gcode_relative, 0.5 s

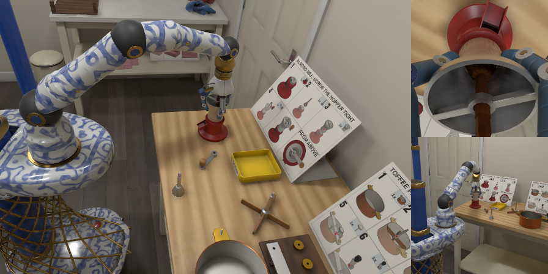R 583 228 111, 0 1 -100, -24 97 1, 50, tips 0 -33 145, 31 17 146, -26 16 146. Base. Camera 504 -674 788, 4 74 -67, 99 4 11

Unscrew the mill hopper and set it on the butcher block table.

G91 G1 X-0.7 Y-0.9 Z0.6 A-0.2 B-0.2 C53.4 S35.2
M100 (thumb) 0.0 -20.2 10.0
M100 (index) 27.4 17.5 21.9
M100 (middle) -27.2 11.2 20.1
